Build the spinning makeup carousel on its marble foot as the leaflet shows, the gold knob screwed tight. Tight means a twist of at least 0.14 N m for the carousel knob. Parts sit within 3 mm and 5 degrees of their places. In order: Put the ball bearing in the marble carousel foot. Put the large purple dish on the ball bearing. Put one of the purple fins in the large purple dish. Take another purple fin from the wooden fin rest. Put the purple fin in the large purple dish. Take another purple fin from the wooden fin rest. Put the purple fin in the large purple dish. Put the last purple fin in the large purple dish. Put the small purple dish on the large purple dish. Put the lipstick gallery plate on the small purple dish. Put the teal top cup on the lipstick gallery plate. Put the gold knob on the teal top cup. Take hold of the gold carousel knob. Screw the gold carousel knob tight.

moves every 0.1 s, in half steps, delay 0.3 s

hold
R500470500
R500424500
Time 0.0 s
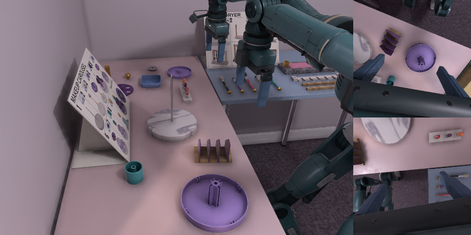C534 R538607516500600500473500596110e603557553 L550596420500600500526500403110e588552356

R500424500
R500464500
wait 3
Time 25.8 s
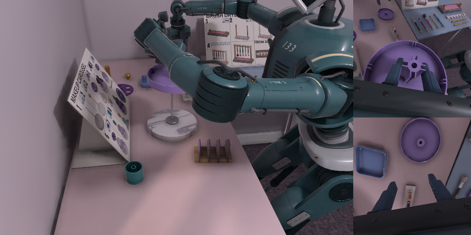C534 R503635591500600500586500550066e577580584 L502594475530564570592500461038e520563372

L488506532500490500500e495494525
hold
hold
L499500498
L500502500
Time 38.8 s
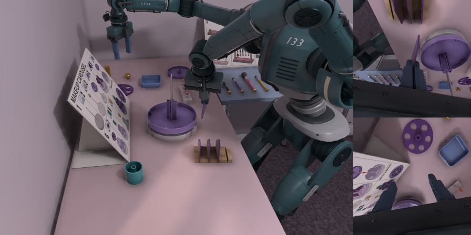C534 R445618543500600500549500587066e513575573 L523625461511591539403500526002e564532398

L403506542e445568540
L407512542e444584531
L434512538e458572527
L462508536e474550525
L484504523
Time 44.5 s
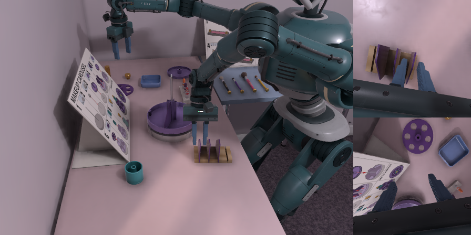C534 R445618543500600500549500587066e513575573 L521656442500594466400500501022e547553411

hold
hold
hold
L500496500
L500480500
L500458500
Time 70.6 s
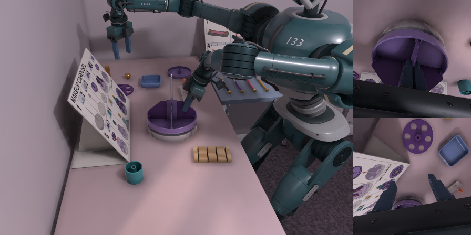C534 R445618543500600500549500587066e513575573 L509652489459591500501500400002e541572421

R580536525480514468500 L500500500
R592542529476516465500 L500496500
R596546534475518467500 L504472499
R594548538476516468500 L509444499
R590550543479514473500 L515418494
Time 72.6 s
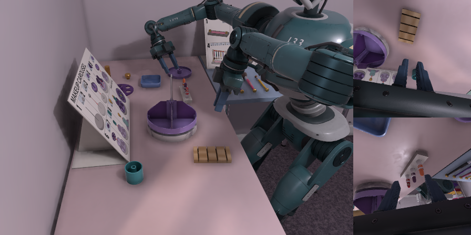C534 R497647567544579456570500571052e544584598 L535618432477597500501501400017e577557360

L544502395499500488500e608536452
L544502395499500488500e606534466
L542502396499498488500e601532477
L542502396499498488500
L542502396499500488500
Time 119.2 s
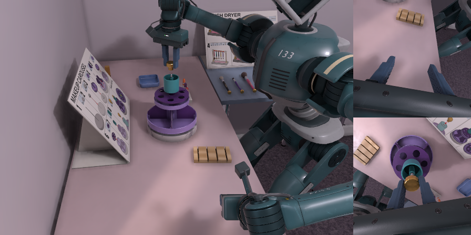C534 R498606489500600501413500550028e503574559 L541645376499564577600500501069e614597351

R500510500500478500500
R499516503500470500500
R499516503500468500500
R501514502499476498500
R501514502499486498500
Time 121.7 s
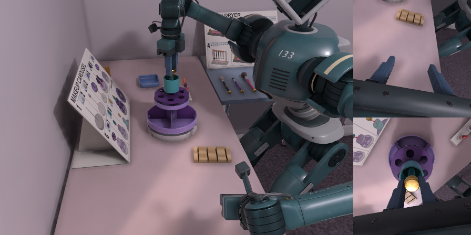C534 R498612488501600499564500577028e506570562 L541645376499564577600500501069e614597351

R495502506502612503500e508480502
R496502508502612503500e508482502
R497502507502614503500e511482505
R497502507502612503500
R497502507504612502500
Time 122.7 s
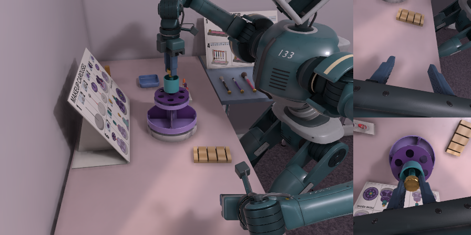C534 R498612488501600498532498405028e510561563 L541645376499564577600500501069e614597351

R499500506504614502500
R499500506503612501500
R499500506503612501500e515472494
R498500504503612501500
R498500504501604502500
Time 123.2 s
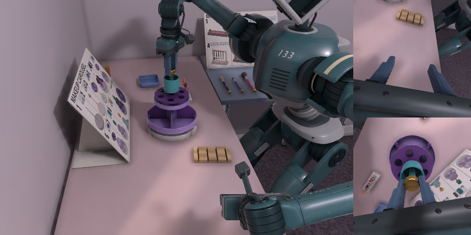C534 R498612489500600499434499425028e513555562 L541645376499564577600500501069e614597351

R498500504501568502500
hold
hold
hold
R497500502503490501510
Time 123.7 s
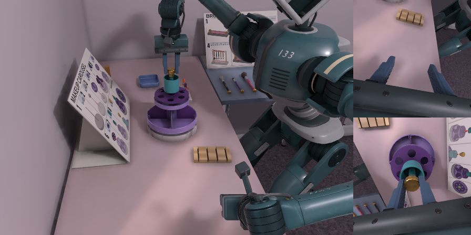C534 R498612489500600499401500486028e516550561 L541645376499564577600500501069e614597351

R497500502503472501500
R497500499500436500500e494510502
R499500498499402498500
R499500498502390499500
R499500498502386499500
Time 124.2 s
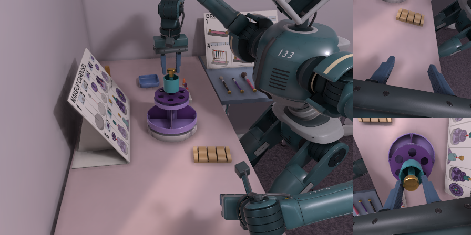C534 R498612489500600500408500461038e515552561 L541645376499564577600500501069e614597351

R502500499502384499500e488520503
R502500499499384498500
R500500500499384498500
R498500501502384499500e489518502
R500500500502384499500
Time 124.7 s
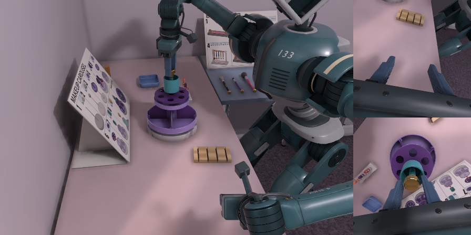C534 R498612489500600500491500400038e511558562 L541645376499564577600500501069e614597351

R502500499501384497500
R500500500501386497500
R500500500499386498500e494516502
R500500500499386498500
R500500500500384500500
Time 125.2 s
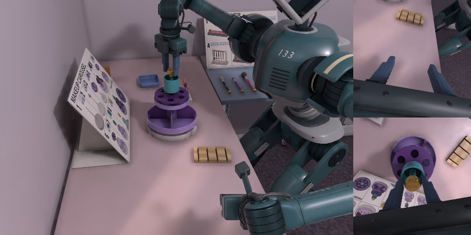C534 R497612489500600500585500447038e508564562 L541645376499564577600500501069e614597351

R500500500502384499500e493514497
R502500499501384497500
R502500499501384497500
R500500500500386500500e493514497
R500500500500384500500
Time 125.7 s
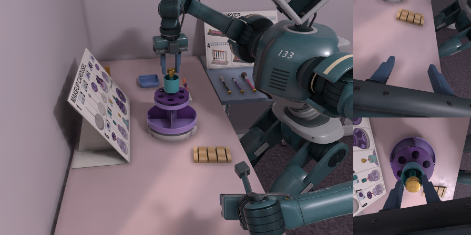C534 R498612489500600500585500552038e506569562 L541645376499564577600500501069e614597351

R500500500501384497500
R500502500501384497500e494514499
R499500498502384499500
R499498498500384500500
R500502500501386497500
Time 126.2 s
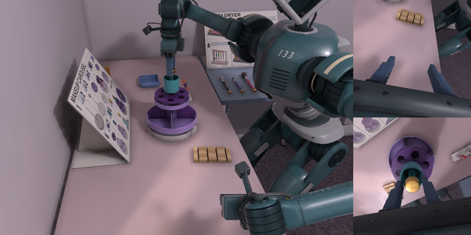C534 R497612489500600500493500600038e504573562 L541645376499564577600500501069e614597351

R501502502501384497500e496512498
R500500500500394500500
R500498500500432500500
R500500500
hold
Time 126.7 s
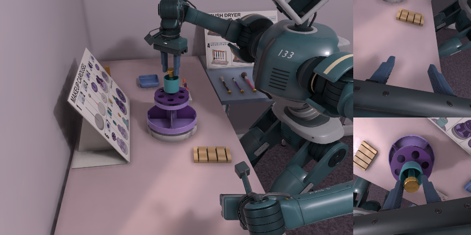C534 R497612489500600500409500541038e503577561 L541645376499564577600500501069e614597351

R502500499500500500500
R500500500500502500491
R500500500500512500500
R500500500500528500500
R497500499499564503491
R497500499499600503500e505486504
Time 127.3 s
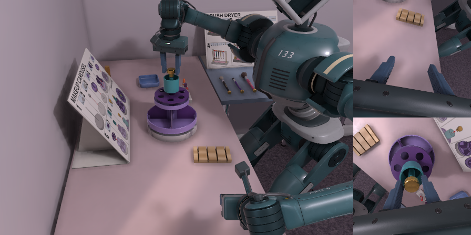C534 R497612489500600500405500533033e503578560 L541645376499564577600500501069e614597351

R497500499499614503500
R497500499501616502500e507480503
R497500499501616502491
R497500499499618503500
R497500499501618504500e507482503
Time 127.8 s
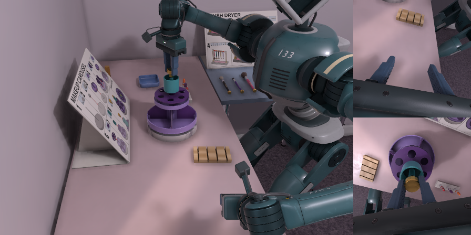C534 R498612489500600500455500590028e504574561 L541645376499564577600500501069e614597351

R497500499501616502500
R497500499499616503500
R497500499499618503500e508480502
R497500499499616503500
R497500499499618503500
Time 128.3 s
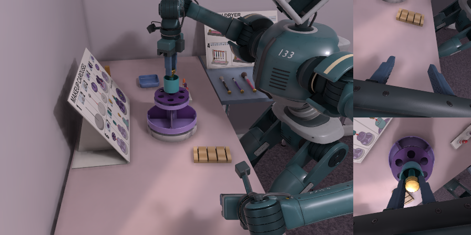C534 R498612489501600500560500580028e505571562 L541645376499564577600500501069e614597351

R497500499499616503500e510478500
R496500501501618504500
R496500501501618504500
R496500501501616504500e512478499
R496500501501616504500
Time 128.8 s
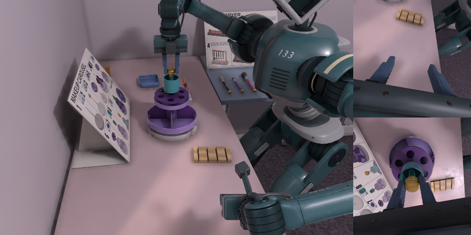C534 R498612489501600500599499483028e508565562 L541645376499564577600500501069e614597351

R496500501501618504500
R496500501502618503500e512474497
R494500502502616503500
R494500502502616503500
R494500502502618503500
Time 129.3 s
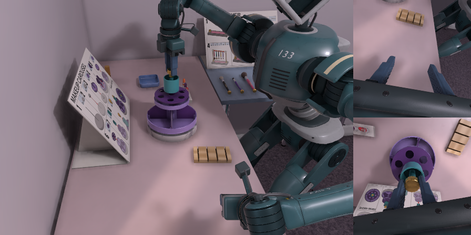C534 R498612488501600499529499404028e511560563 L541645376499564577600500501069e614597351

R494500502502616503500e516470491
R495500503502618503500
R495500503502616503500
R495500503501608502500
R495500503501568502500
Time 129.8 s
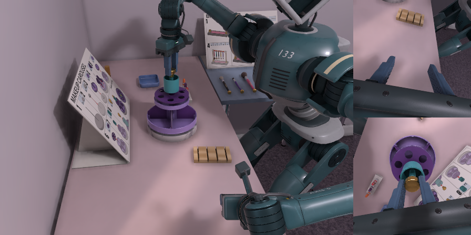C534 R498612488500600499428500431028e514554562 L541645376499564577600500501069e614597351

R495500503501526502500
hold
hold
R495500503501488502510
R495500503501470502500e500500500
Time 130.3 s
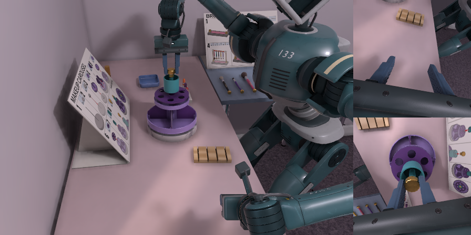C534 R498612488501600499401501487028e516551561 L541645376499564577600500501069e614597351

R495500503500434500500
R500500500502402499500
R500500500502388499500
R500500500502386499500
R500500500500384500500e488520503
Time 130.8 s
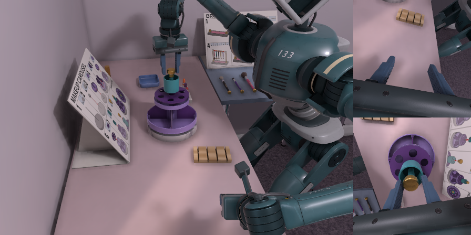C534 R497612489500600499412500453038e514553562 L541645376499564577600500501069e614597351

R502502499499384498500
R500502500501384497500
R500500500502384499500e490518500
R500500500500384500500
R502500499499384498500
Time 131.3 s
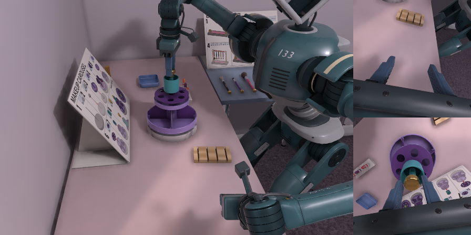C534 R498612489500600500502500400038e510560562 L541645376499564577600500501069e614597351

R500500500501386497500
R499500498502384499500e493512497
R500500500502384499500
R500500500501386497500
R500500500499386498500
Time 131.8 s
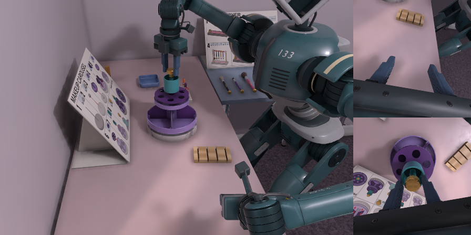C534 R497612489500600500590500457038e508565562 L541645376499564577600500501069e614597351

R500502500499382498500e493518500
R502500499502382499500
R500500500502386499500
R500500500501384497500e494514499
R500500500501384497500
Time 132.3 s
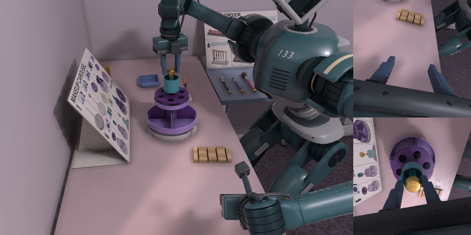C534 R497612489500600500579500561038e505570562 L541645376499564577600500501069e614597351

R500500500500384500500
R500502500500384500500e494516499
R500500500501384497500
R502500499501386497500
R501502497502386499500e495510496
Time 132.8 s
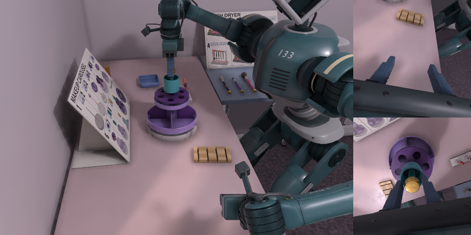C534 R497612489500600500481500598038e504575561 L541645376499564577600500501069e614597351

R500500500500392500500
R500498500500434500500
R500500500500476500500
hold
hold
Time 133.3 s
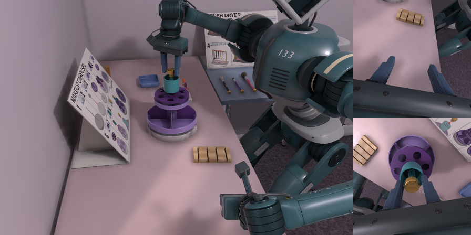C534 R497612489500600500406500534038e502578561 L541645376499564577600500501069e614597351

R500500500500512500491
R500500500500530500500
R500500500500566500500
R498500501500600500491e506484501
R498500501501612502500
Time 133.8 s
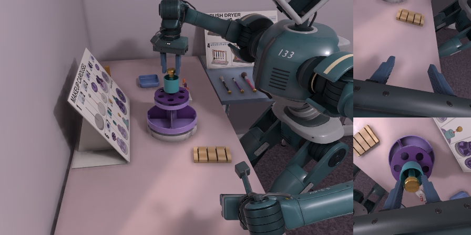C534 R498612489500600500407500536031e502578560 L541645376499564577600500501069e614597351

R498500501499614503500
R498500501499616503500e508482504
R498500501501616502491
R498500501501616502500
R500500500499616503500e507482503
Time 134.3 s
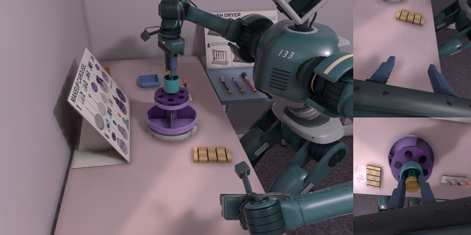C534 R498612489500600500476500597028e504574561 L541645376499564577600500501069e614597351

R499500498499616503500
R499500498499616503500
R497500499499616503500e508482502
R497500499499616503500
R497500499499618503500
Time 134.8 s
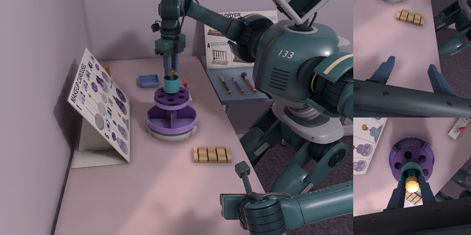C534 R498612489501600500576499565028e506570562 L541645376499564577600500501069e614597351

R496500498501614504500e510478500
R496500498501616504500
R494500499501616504500
R494500499501618504500e510478500
R494500499502616506500
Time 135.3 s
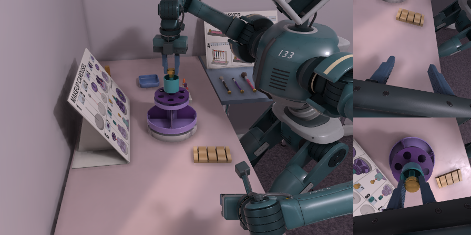C534 R498613489502600500593499462028e508565562 L541645376499564577600500501069e614597351

R493500500502614506500
R494500502502616506500e513474498
R494500502502618503500
R494500502502616503500
R494500502502616503500e515474494
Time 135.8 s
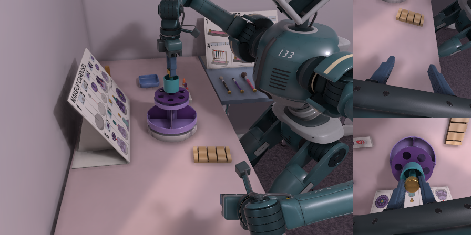C534 R498613488501600499508499400028e511559563 L541645376499564577600500501069e614597351

R492500503502618503500
R493500505502616503500
R493500505502610503500e517472493
R493500505501568502500e514478495
Re504492499
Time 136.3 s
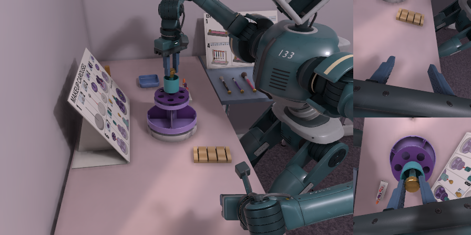C534 R498613488501600499414500448028e514553561 L541645376499564577600500501069e614597351

hold
hold
R495500503501488502510
R495500503501470502500
R499500503501434502500
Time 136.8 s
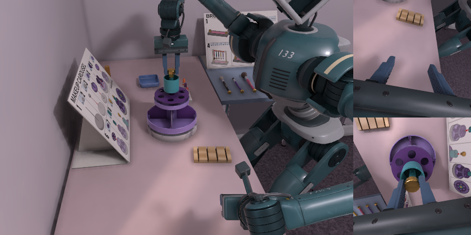C534 R498613488501600499401501487028e516550561 L541645376499564577600500501069e614597351

R500500500502402499500
R500502500502386499500
R500502500500384500500e488522503
R502500499502386499500
R502498499501384497500
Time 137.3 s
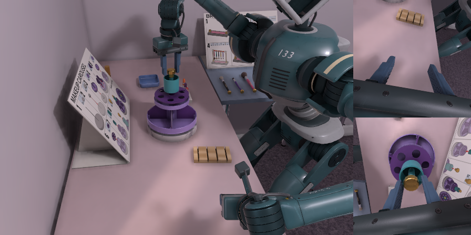C534 R497613489500600500424500435038e513555562 L541645376499564577600500501069e614597351

R500500500501384497500
R500502500499384498500e491518501
R500500500500386500500
R500500500500384500500
R500502500501382497500
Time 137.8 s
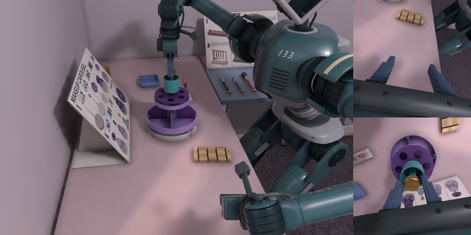C534 R497613489500600500523500403038e510561562 L541645376499564577600500501069e614597351

R500500500501384497500e492516498
R500500500502386499500
R500500500500386500500
R500500500501384497500
R500500500501382497500e493514497
